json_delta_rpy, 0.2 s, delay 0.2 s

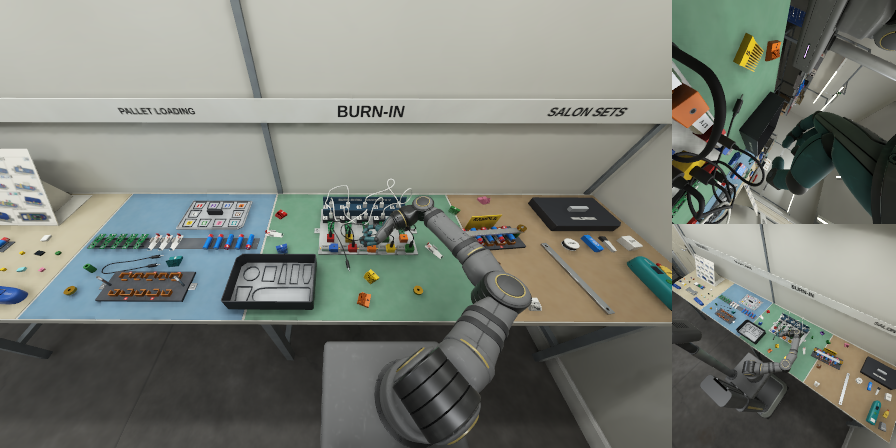R 492 76 117, 33 86 -39, -93 36 0, 9, tips 14 24 91, 15 55 92, 6 37 62. Base. Head 0 48. Camera 19 158 699, 67 0 -74, 0 -100 0

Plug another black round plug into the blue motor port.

{"arm": {"position": {"x": -3.5, "y": 13.5, "z": 5.0}, "rotation": {"roll": -0.3, "pitch": 0.2, "yaw": -0.8}, "grip": 0.10}}
